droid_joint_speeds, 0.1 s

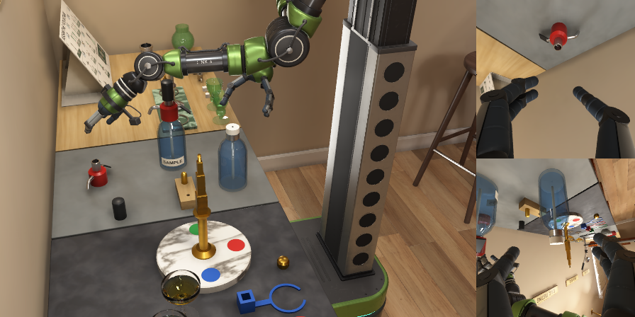R joints -74 -26 107 -66 -66 -25, 306 73 218, 50 65 -57, -79 61 0, 115, tips 0 -66 145, 12 65 147, -12 65 147. L joints -12 18 68 -27 -37 -94, 714 64 215, 45 -46 -77, 71 70 0, 54, tips 0 36 146, 12 -35 146, -12 -35 146. Torso joints 841. Base. Camera 653 1363 951, -20 -80 -57, -97 24 0

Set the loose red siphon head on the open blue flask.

[-0.01, 0.01, -0.06, -0.02, 0.01, 0.06, 0.10, 0.000, 0.000, 0.000, 0.000, 0.000, 0.000, 0.000, 0.000, 0.000, -0.01, 0.00, -0.03, -0.02, 0.02, 0.03, 0.57, 0.000, 0.000, 0.000, 0.000, 0.000, 0.000, 0.000, 0.000, 0.000, -0.063, 0.000, 0.000, 0.00]
